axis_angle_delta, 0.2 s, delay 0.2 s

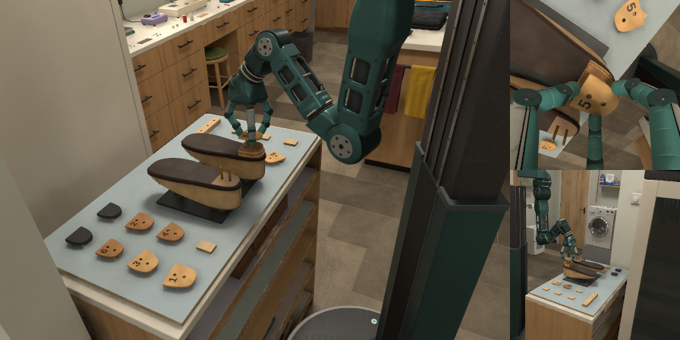R 327 -179 168, 0 1 -100, -93 37 1, 44, tips 0 -29 152, 28 16 152, -27 15 152. Base. Camera 243 709 664, 7 -82 -57, -100 -5 -5

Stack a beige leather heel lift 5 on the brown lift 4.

position: 0.2 0.0 -1.8; gripper: 3.0; thumb: 0.0 1.1 -0.3; index: -1.6 -1.0 -0.6; middle: 1.6 -1.0 -0.7
base: 0.0 0.0 0.0
